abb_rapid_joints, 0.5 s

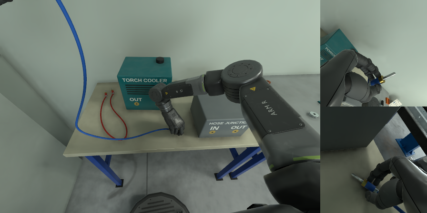R joints 93 15 -120 76 -67 96 23, 417 -145 15, 1 -3 -100, -83 -55 0, 17, tips 15 32 124, 24 63 126, 6 64 125, -10 40 66, -21 39 60. L joints 92 57 -26 126 -88 67 -38, 336 118 594, 14 -99 9, -93 -9 36, 10, tips 14 -33 124, 24 -57 125, 6 -59 125, -10 -43 56, -22 -41 51. Torso joints 330. Base. Head -9 46. Camera 80 -11 562, 68 -11 -73, -15 -99 0
T_ROB_R: MoveAbsJ [92.7,14.6,-120.3,76.3,-66.6,96.3,23.0], vmax, fine, tool0;
T_ROB_R: g_MoveTo 17.2;
T_ROB_R: Set_thumb [15.2,31.7,124.3];
T_ROB_R: Set_index [24.0,63.5,125.5];
T_ROB_R: Set_middle [6.1,64.3,125.2];
T_ROB_R: Set_ring [-9.6,40.0,66.3];
T_ROB_R: Set_little [-21.5,39.0,59.8];
T_ROB_L: MoveAbsJ [91.6,57.2,-26.4,126.0,-87.9,67.2,-38.4], vmax, fine, tool0;
T_ROB_L: g_MoveTo 9.6;
T_ROB_L: Set_thumb [14.4,-33.4,124.1];
T_ROB_L: Set_index [24.4,-57.0,124.8];
T_ROB_L: Set_middle [6.4,-59.0,124.6];
T_ROB_L: Set_ring [-10.0,-43.1,55.8];
T_ROB_L: Set_little [-21.8,-41.5,50.7];
Set_torso [330.2];
Set_base [0.0,0.0,0.0];
Set_head [-8.7,45.7];

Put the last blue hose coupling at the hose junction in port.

T_ROB_R: MoveAbsJ [92.4,15.1,-120.2,75.2,-66.0,95.9,24.4], vmax, fine, tool0;
T_ROB_R: g_MoveTo 19.6;
T_ROB_R: Set_thumb [15.0,29.6,124.3];
T_ROB_R: Set_index [23.8,64.2,125.4];
T_ROB_R: Set_middle [6.5,64.5,125.4];
T_ROB_R: Set_ring [-9.6,40.1,65.9];
T_ROB_R: Set_little [-21.2,39.1,59.5];
T_ROB_L: MoveAbsJ [91.6,57.2,-26.4,126.0,-88.0,67.2,-38.4], vmax, fine, tool0;
T_ROB_L: g_MoveTo 0.0;
T_ROB_L: Set_thumb [17.1,-52.9,117.0];
T_ROB_L: Set_index [22.3,-47.3,120.8];
T_ROB_L: Set_middle [5.8,-50.7,121.2];
T_ROB_L: Set_ring [-10.1,-43.3,55.7];
T_ROB_L: Set_little [-21.1,-40.6,51.4];
Set_base [0.2,-0.2,0.0];
